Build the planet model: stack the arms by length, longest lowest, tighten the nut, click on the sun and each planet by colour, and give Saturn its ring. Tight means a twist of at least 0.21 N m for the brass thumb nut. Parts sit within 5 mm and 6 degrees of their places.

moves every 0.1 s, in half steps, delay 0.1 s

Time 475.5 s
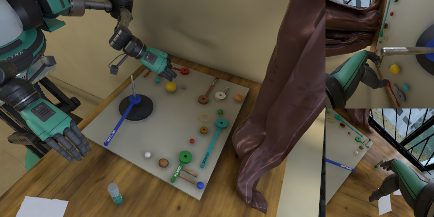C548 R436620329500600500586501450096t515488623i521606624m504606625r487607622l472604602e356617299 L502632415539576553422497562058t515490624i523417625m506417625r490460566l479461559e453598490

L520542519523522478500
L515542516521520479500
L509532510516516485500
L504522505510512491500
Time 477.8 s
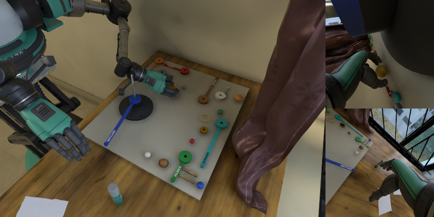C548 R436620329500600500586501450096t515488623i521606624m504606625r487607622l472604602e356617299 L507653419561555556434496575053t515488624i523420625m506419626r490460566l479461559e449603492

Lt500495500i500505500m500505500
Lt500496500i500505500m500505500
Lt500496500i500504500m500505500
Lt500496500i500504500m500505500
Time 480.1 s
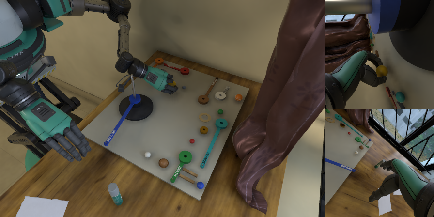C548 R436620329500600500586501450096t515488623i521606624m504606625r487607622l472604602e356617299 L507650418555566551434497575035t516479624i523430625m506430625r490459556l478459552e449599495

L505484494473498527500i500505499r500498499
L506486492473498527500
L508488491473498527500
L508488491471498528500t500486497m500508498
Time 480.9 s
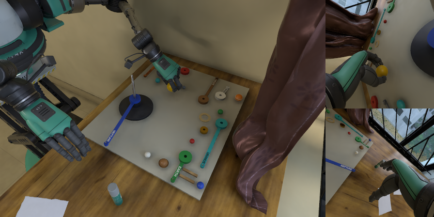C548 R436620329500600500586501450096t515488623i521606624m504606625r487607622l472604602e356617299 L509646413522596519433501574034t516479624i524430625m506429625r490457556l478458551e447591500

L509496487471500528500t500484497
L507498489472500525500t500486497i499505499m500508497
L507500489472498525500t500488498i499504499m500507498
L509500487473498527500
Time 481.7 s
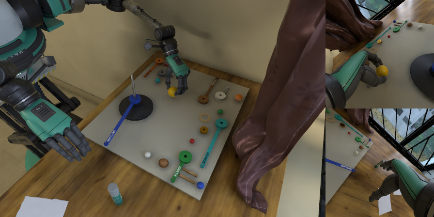C548 R436620329500600500586501450096t515488623i521606624m504606625r487607622l472604602e356617299 L511645406483596478432505573035t516480625i523430625m506430625r490457556l478458551e448593499

L507506489473500527500
L507508489471500528500
L505510490470502526500
L503514491470502526500
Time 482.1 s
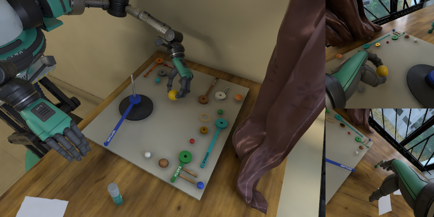C548 R436620329500600500586500450096t515488623i521606624m504606625r487607622l472604602e356617299 L512647403465584459431506572035t516480625i523430625m506430625r490457556l478458551e449599495

L506514492472500525500
L504514492472500525500
L503514495477502522500
L503516495482502516500
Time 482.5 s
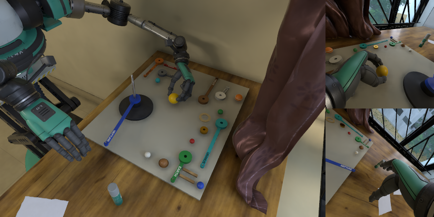C548 R436620329500600500586500450096t515488623i521606624m504606625r487607622l472604602e356617299 L512649401450566444431508571035t516480625i523430625m506430625r490457556l478458551e450607488

L503518495
L501516496e504504492
L497512499t499487497
Lt498485497i499506499m500507498
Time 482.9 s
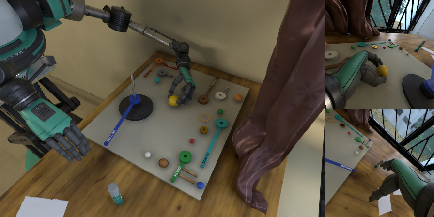C548 R436620329500600500586500450096t515488623i521606624m504606625r487607622l472604602e356618299 L512651400447560440431510571035t518480625i524430625m506430625r490457556l478458551e450609486

Lt497484496m500508497
Lt497483496i499508498m500509497
hold
Lt496484496
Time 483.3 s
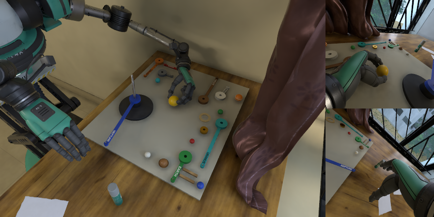C548 R436620329500600500586500450096t515488623i521606624m504606625r487607622l472604602e357618299 L512651400447560440431510571034t518479624i524430625m506430625r490457556l478458551e450609486

hold
L499504498
L499500498t497487497i499505499m500507498
Lt499496500i500502500m500502500
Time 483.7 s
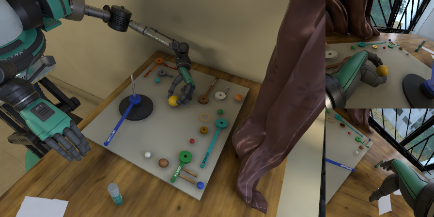C548 R436620329500600500586500450096t515488623i521606624m504606625r487607622l472604602e357618299 L512651400447560440431509571034t517480624i524430625m507430625r490457556l478458551e450609486

Lt501500500i500499500m500499500
Lt501501500i500498500m500498500
Lt500501500i500498500m500498500
Lt500502500i500498500m500498500
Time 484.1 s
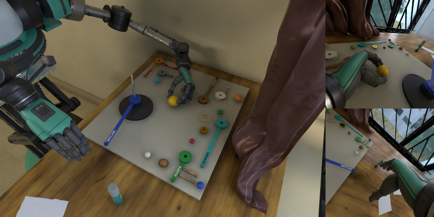C548 R436620329500600500586500450096t515488623i521606624m504606625r487607622l472604602e357618299 L512651400447560441431509571038t518481624i524428625m507428625r490457556l478458551e450609486

Lt499505500i500494500m500493500r500501501l500501501
Lt499508500i500489500m500490500r500501502l500501504
Lt498506500m500491500r500502506l500501503
Lr500501504l501501506
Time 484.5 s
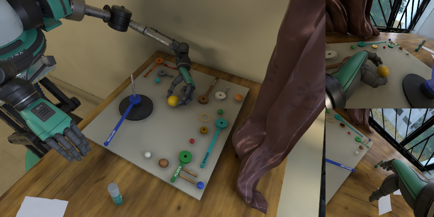C548 R436620329500600500586500450096t515488623i521606624m504606625r487607622l472604602e357618299 L512651400447560441431509572053t517487624i524419625m507420625r490458557l478460554e450609486

Lr500501507l501501504
Lt499501500r500501505l501501504
Lr500501503
Lr500500501
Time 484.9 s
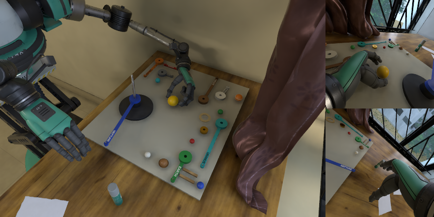C548 R436620329500600500586501450096t515488623i521606624m504606625r487607622l472604602e357618299 L512651400447560441431509571058t515490624i524417625m507417625r490460565l479461559e450609486

L500498500r500500501
L500490500
L498476501t500498500i499502500m500502500
L501448502500498500500t500495500i499503500
L504424499504496499500t500498500i500502500
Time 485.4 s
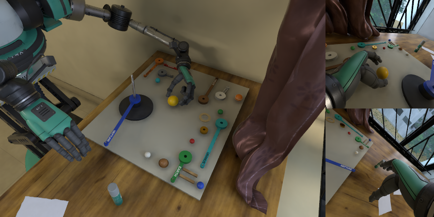C548 R436620329500600500586501450096t515488623i521606624m504606625r487607622l472604602e357618299 L512648400447561441431509571057t515489624i524418625m507418625r490460566l479461559e450607488

L517426488510488493500t500495500i500503500m500503500r500500499
L532446475517480486500t500501500i500500501m500500501r499500500
L546468465522476485500i500499500r500500501
L553482461524476484500i500499500m500499500r500500501
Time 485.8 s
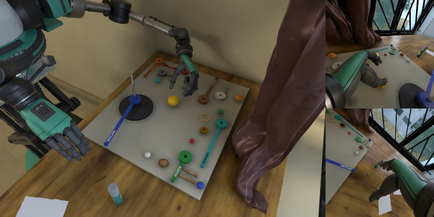C548 R436620329500600500586500450096t515488623i521606624m504606625r487607622l472604602e357618299 L517635397457569441424507564052t515486624i524419626m507419626r490460566l479461559e453600489

L557492459525476486500
L558498459525476486500e530480455
L558502459525476486500
L558504457526476488500
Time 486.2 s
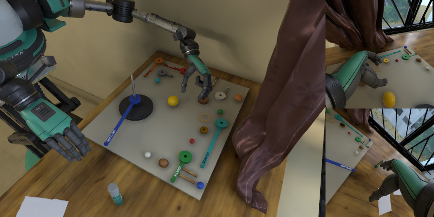C548 R436620329500600500586500450096t515488623i521606624m504606625r487607622l472604602e356617299 L530634388474582449414505551054t515488624i524419625m507419625r490460566l479461559e459596480

L556508458526476490500
L558512457528476489500
L558516457529476491500
L556520458529476493500
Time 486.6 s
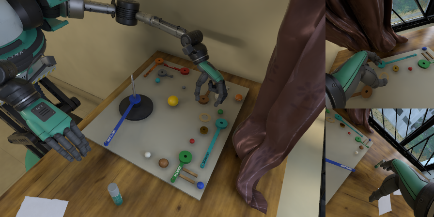C548 R436620329500600500586500450096t515488623i521606624m504606625r487607622l472604602e356617299 L543636380488592462407503537054t515488624i524419625m507419625r490460566l479461559e464594463

L553526461527476494500
L546530465525478494500
L530530476522484495500
L514524490516490497500
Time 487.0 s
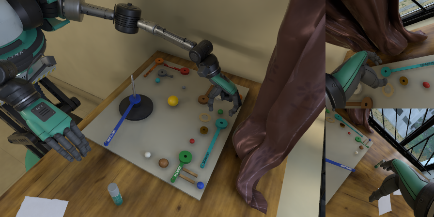C548 R436620329500600500586500450096t515488623i521606624m504606625r487607622l472604602e356617299 L553641372496598478402501522054t515488624i524419625m507419625r490460566l479461559e465591441

L504516499
hold
hold
hold
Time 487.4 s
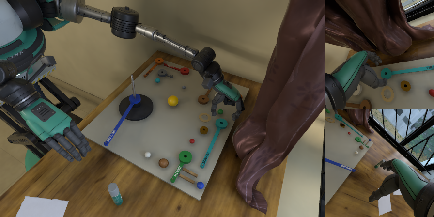C548 R436620329500600500586500450096t515488623i521606624m504606625r487607622l472604602e356617299 L555643372497598483402500519054t515488624i524419625m507419625r490460566l479461559e464591437

hold
hold
hold
L499512498
L499526496
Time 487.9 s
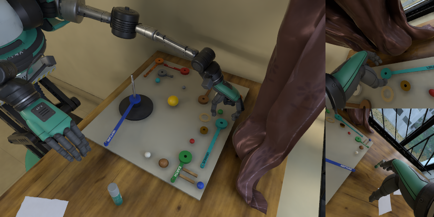C548 R436620329500600500586501450096t515488623i521606624m504606625r487607622l472604602e356617299 L554644372497598483402500519054t515488624i524419625m507419625r490460566l479461559e464591437

L496538495
L497542499500498500500
L500534500
L500522500t500497500i500503500m500503500
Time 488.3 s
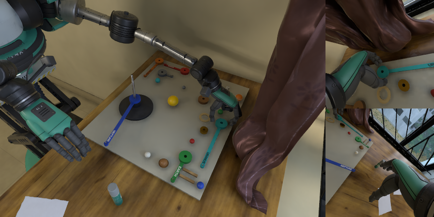C548 R436620329500600500586501450096t515488623i521606624m504606625r487607622l472604602e356617299 L554652371497599483402500518054t515488624i524419625m507419625r490460566l479461559e463594435

L500510500t500495500i500505500m500505500
L500504500t500495500i500505500m500505500
Lt500495500i500505500m500505500
Lt500496500i500505500m500505500
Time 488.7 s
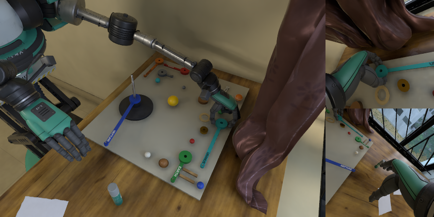C548 R436620329500600500586500450096t515488623i521606624m504606625r487607622l472604602e356617299 L554654371497598483402501518043t515482625i524425625m507424625r490460566l479461559e462595432

Lt500496500i500505500m500505500
Lt500499500i500505500m500505500
Lt500496499i500501499m500502499
Lt501488498i499504499m499505499r500500498l500500498
Lt501479495i499508498m499508497r500500497
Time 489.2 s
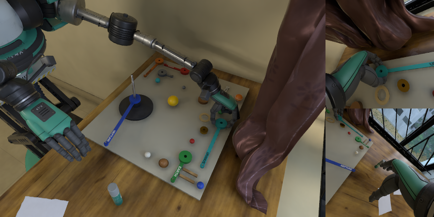C548 R436620329500600500586501450096t515488623i521606624m504606625r487607622l472604602e356617299 L554654371497599483402501518038t515480624i524428625m507426625r490460566l479461559e462595432

Lt501478495i499510498m499510497r500500497l501500497
Li499511498m500511497r500500497
Lr500500497l501499497
L498498501t501486497i499507499m500508498r500500497
L498484501r500500497l500500498
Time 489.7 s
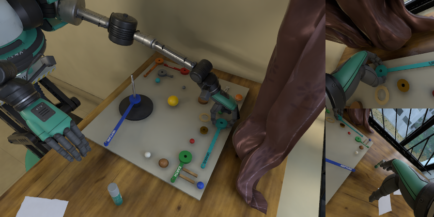C548 R436620329500600500586501450096t515488623i521606624m504606625r487607622l472604602e356617299 L554654371497599483402501518036t515479624i524429625m506427625r490460561l479460555e462595433

L500466500501502502500r500499497l500500498
L500442500500514500500t501484497i499508498l500500498
L498426501500526500500t501485497r500499498l500499498
L492418502500536500500t501483496i499509498m500509498r500499498e513468529
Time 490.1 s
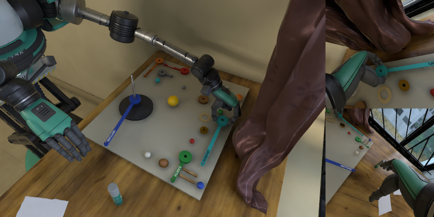C548 R436620328500600500586501450096t515488623i521606624m504606625r487607622l472604602e356617299 L554646371496599484403500524037t515479624i524429625m506427625r490459558l479460553e464592437

L488418502498540501500t502481495m500510497l500499499e511466528
L478422505499540503500t502479495i498510498m500511497r499499499l500499499
L472424504499540503500r499499499
L463428507500540500500
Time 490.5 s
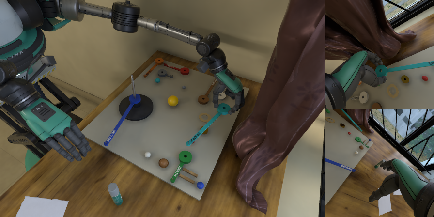C548 R436620329500600500586501450096t515488623i521606624m504606625r487607622l472604602e356617299 L551629372491598485414500551036t515479624i524429625m506427625r490458556l478459551e466586443

L455434510500540500500r500499499
L449440512501540502500
L443446511499540503500
L435454512499540503500
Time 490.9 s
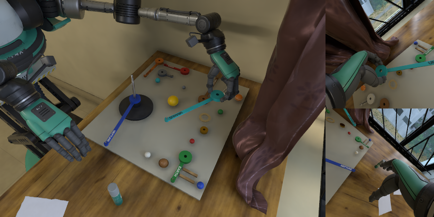C548 R436620329500600500586501450096t515488623i521606624m504606625r487607622l472604602e356617299 L541616374488599489432500574036t515479624i523429625m506427625r490457556l478459551e467584452

L431462513501542502500
L429468514501542502500
L426472512501540502500e497498537
L424476513501540502500
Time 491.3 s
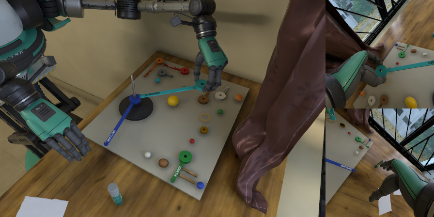C548 R436620329500600500586501450096t515488623i521606624m504606625r487607622l472604602e356617299 L526608377485599493457500590036t515479624i523429625m506427625r490457556l478459551e467584460

L423480515499540503500
L421486516499540504500
L421488514501540504500
L421492514501540502500
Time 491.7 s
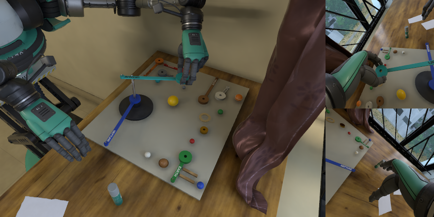C548 R436620329500600500586501450096t515488623i521606624m504606625r487607622l472604602e357618299 L510605381483599497485500599036t515479624i523429625m506427625r490457556l478459551e465585466

L421494514501540502500
L421496514501540502500e495504518
L421498514501540502500e496500516
L421504514501540504500
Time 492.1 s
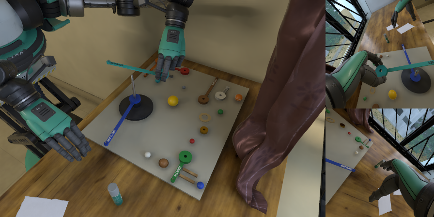C548 R436620329500600500586501450096t515488623i521606624m504606625r487607622l472604602e356617299 L493603384484599502515500599036t515479624i523429625m506427625r490457556l478459551e464586471

L421506514501540504500
L423510514501540502500
L428514512501538502500
L448518508501528502500
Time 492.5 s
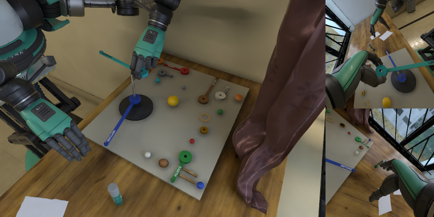C548 R436620329500600500586501450096t515488623i521606624m504606625r487607622l472604602e356618299 L477605387485599507543500590036t515479624i523429625m506427625r490457556l478459551e463589474

L470516505501518502500
L486512502501508502500
Lt500479495i499511498
hold
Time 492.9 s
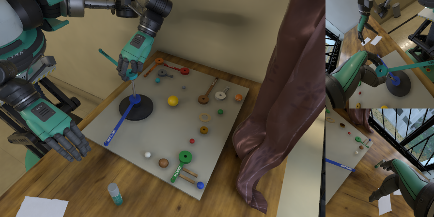C548 R436620329500600500586501450096t515488623i521606624m504606625r487607622l472604602e356617299 L471608388486599509553500585036t515479624i523429625m506427625r490457556l478459551e463590474

L500498500
hold
hold
hold
hold
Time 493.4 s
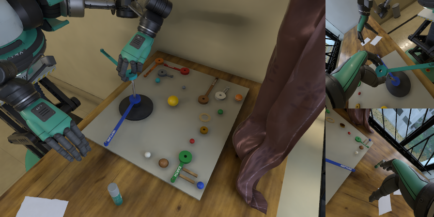C548 R436620329500600500586501450096t515488623i521606624m504606625r487607622l472604602e356617299 L472608388485598509553500585036t514479624i524429625m506427625r490457556l478459551e463590474

hold
L499500517
L499504532
L498510534t503479495
L498518528
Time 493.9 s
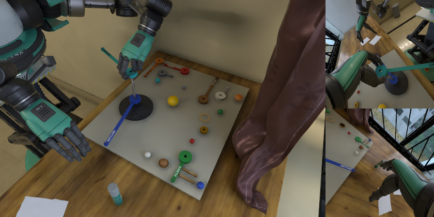C548 R436620329500600500586501450096t515488623i521606624m504606625r487607622l472604602e356617299 L472609392485598509553500585036t514479624i524429625m506427625r490457556l478459551e462590477

L500518515
L499514504
L500512500
L500512500
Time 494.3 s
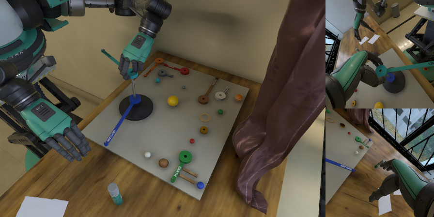C548 R436620329500600500586501450096t515488623i521606624m504606625r487607622l472604602e356617299 L472613395485598509553500585036t515479624i524429625m506427625r490457556l478459551e460591481

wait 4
L498498501
hold
hold
hold
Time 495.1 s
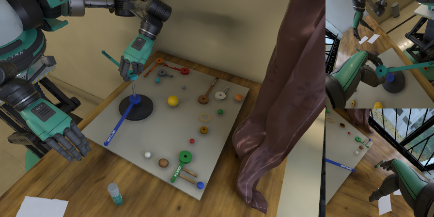C548 R436620329500600500586501450096t515488623i521606624m504606625r487607622l472604602e356617299 L471614395485598509553500585036t515479624i524429625m506427625r490457556l478459551e460592481

L500520500
L500546500e495508506
L500572500501500504500e494516506
L500586500504500507500e494524500
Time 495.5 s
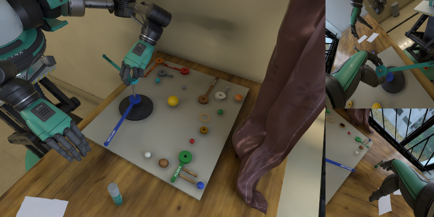C548 R436620329500600500586501450096t515488623i521606624m504606625r487607622l472604602e356617299 L472622395484598510553500585036t515479624i524429625m506427625r490457556l478459551e459593482

L499590498505500509500e496528493
L499580498504500507500
L500554500
L500530500
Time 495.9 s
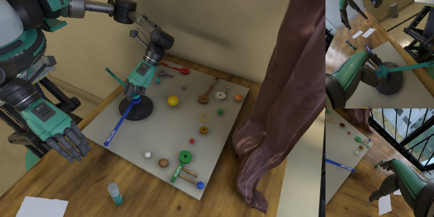C548 R436620329500600500586501450096t515488623i521606624m504606625r487607622l472604602e357618299 L472639395479597513553500585036t515479624i524429625m506427625r490457556l478459551e458599480

hold
L498502501
hold
hold
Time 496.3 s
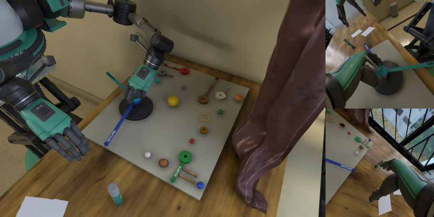C548 R436620329500600500586500450096t515488623i521606624m504606625r487607622l472604602e357618299 L472640395480597512553500585036t515479624i524429625m506427625r490457556l478459551e458599480

hold
Lt501484497i499508498m500507498
L500498500t500494499i500503499m500503499
Lt500501500i500499500m500499500
L500496500t500501500i500498500m500499500
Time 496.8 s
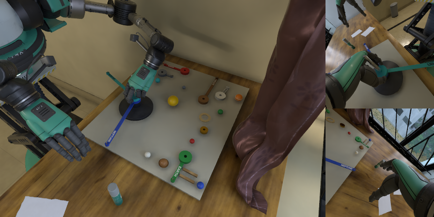C548 R436620329500600500586501450096t515488623i521606624m504606625r487607622l472604602e357618299 L472640395479597513553500585038t515481624i524429625m506426625r490457556l478459551e458599480

L500480500t500501500i500498500m500498500
L500456500i500499500m500499500
L500426500t500503500i500496500m500497500r500500501
L500404500t500506500i500492500m500493500r500501502l500501501
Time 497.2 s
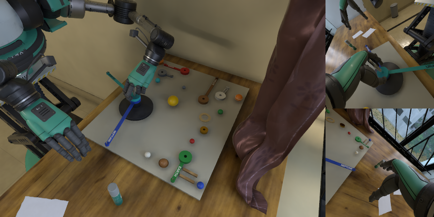C548 R436620329500600500586501450096t515488623i521606624m504606625r487607622l472604602e357618299 L472632395480597513553500585042t515482624i524426625m506424625r490457556l478459551e459597480

L502394499500498500500m500495500r500502506l501502505e512466492
L506402500500492500500m500497500r500501504l500501504e512464492
L526434502500480500500l500501503
L546470507500468500500r500502503l500500502
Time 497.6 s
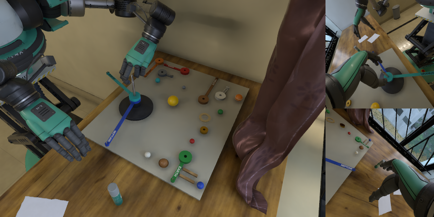C548 R436620329500600500586500450096t515488623i521606624m504606625r487607622l472604602e356617299 L474613395479597511547500588053t515487624i524419625m506419625r490459561l478460555e461591479

L557496509500462500500r500502504
L560508513499460498500l501500502
L558516511501460497500r500500502
L558518511501460497500r500499501l500500502
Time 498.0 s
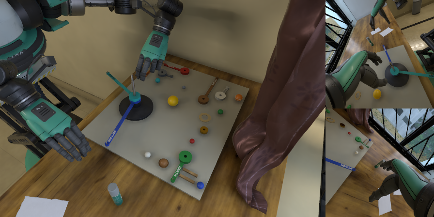C548 R436620329500600500586501450096t515488623i521606624m504606625r487607622l472604602e356618299 L486613397477597505520500598053t515488624i524419625m506419625r490461565l479461557e459590483

L555518510499462498500r500499501l500500502
L555520510499462498500r500499501
L555522510501462496500
L555524510501462496500
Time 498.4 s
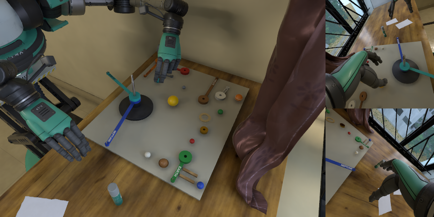C548 R436620329500600500586500450096t515488623i521606624m504606625r487607622l472604602e356618299 L498618398478598499492500600053t515488624i524419625m506419625r490460566l478461559e458590486

L555522508499462498500
L553524509499460498500
L553524509501460497500
L553524509501462497500e497496505
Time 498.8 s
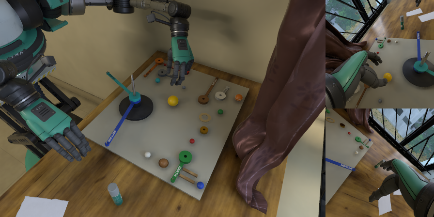C548 R436620329500600500586501450096t515488623i521606624m504606625r487607622l472604602e356618299 L510623400480598493464500593053t515488624i524419625m506419625r490460566l478461559e457591487

L553524509501462497500
L554526511501462496500
L550528507501462496500
L550528507501460497500
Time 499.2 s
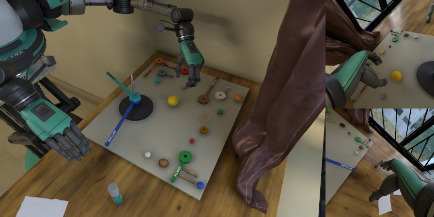C548 R436620329500600500586500450096t515488623i521606624m504606625r487607622l472604602e356617299 L522628401484598488440500580053t515488624i524419625m506419625r490460566l478461559e457591487

L550530507501460497500
L551530509501462497500
L549530508501462497500
L549532508501462497500
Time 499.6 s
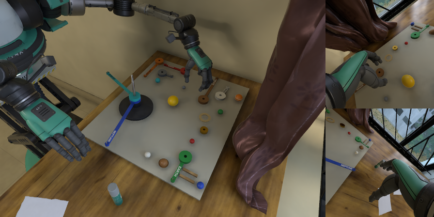C548 R436620329500600500586501450096t515488623i521606624m504606625r487607622l472604602e356617299 L533635403489598485420500559053t515488624i524419625m506419625r490460566l478461559e458593484

L544536507501462497500
L537536505501464497500
L524530503501474497500
L513520500502484499500
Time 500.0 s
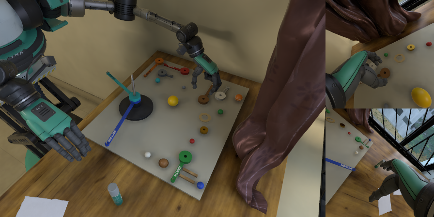C548 R436620329500600500586501450096t515488623i521606624m504606625r487607622l472604602e356617299 L541642404493598483407500538053t515488624i524419625m506419625r490460566l478461559e459595480

L504510501502492499500
hold
hold
hold
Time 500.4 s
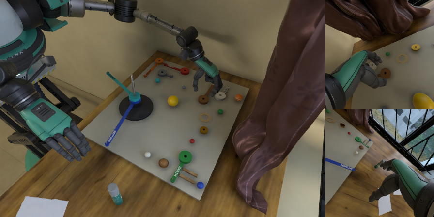C548 R436620329500600500586501450096t515488623i521606624m504606625r487607622l472604602e356617299 L542643404494599484406500535053t515488624i524419625m506419625r490460566l478461559e460595479

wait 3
L502512499
L504528499e501502496
L502542499
L500542500500498500500
